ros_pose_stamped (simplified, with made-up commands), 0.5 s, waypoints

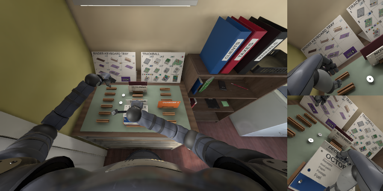R 426 59 107, 4 0 -100, 100 -2 4, 87, tips 15 -5 124, 21 97 125, 4 97 125, -12 97 121, -28 94 108. L 620 255 174, 17 0 -99, -99 1 -17, 21, tips 16 -29 125, 21 -64 125, 4 -64 126, -13 -65 122, -27 -66 110. Base. Head 0 54. Camera 123 0 716, 58 0 -81, 0 -100 0
right_pose: {position: {x: 0.4256, y: 0.0589, z: 0.1071}, orientation: {x: 0.714, y: 0.700, z: 0.012, w: 0.012}}
right_gripper: {position: 0.0866}
right_thumb: {thumb_x: 0.0153, thumb_y: -0.0047, thumb_z: 0.1242}
right_index: {index_x: 0.0211, index_y: 0.0970, index_z: 0.1251}
right_middle: {middle_x: 0.0038, middle_y: 0.0968, middle_z: 0.1250}
right_ring: {ring_x: -0.0125, ring_y: 0.0972, ring_z: 0.1213}
right_little: {little_x: -0.0276, little_y: 0.0936, little_z: 0.1076}
left_pose: {position: {x: 0.6201, y: 0.2547, z: 0.1739}, orientation: {x: -0.701, y: 0.708, z: -0.061, w: 0.059}}
left_gripper: {position: 0.0205}
left_thumb: {thumb_x: 0.0156, thumb_y: -0.0288, thumb_z: 0.1247}
left_index: {index_x: 0.0208, index_y: -0.0643, index_z: 0.1253}
left_middle: {middle_x: 0.0038, middle_y: -0.0642, middle_z: 0.1255}
left_ring: {ring_x: -0.0128, ring_y: -0.0647, ring_z: 0.1216}
left_little: {little_x: -0.0271, little_y: -0.0663, little_z: 0.1096}
base: {forward: 0.0000, left: 0.0000, turn_left: 0.000}
head: {pan: 0.001, tilt: 0.949}

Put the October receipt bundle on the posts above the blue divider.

right_pose: {position: {x: 0.4036, y: 0.0608, z: 0.1051}, orientation: {x: 0.714, y: 0.700, z: -0.004, w: 0.012}}
right_gripper: {position: 0.0824}
right_thumb: {thumb_x: 0.0151, thumb_y: -0.0022, thumb_z: 0.1247}
right_index: {index_x: 0.0210, index_y: 0.0957, index_z: 0.1253}
right_middle: {middle_x: 0.0042, middle_y: 0.0965, middle_z: 0.1251}
right_ring: {ring_x: -0.0128, ring_y: 0.0958, ring_z: 0.1217}
right_little: {little_x: -0.0278, little_y: 0.0937, little_z: 0.1073}
left_pose: {position: {x: 0.6194, y: 0.2554, z: 0.1752}, orientation: {x: -0.701, y: 0.709, z: -0.057, w: 0.056}}
left_thumb: {thumb_x: 0.0156, thumb_y: -0.0289, thumb_z: 0.1247}
left_little: {little_x: -0.0272, little_y: -0.0655, little_z: 0.1095}
base: {forward: 0.0000, left: 0.0000, turn_left: -0.001}
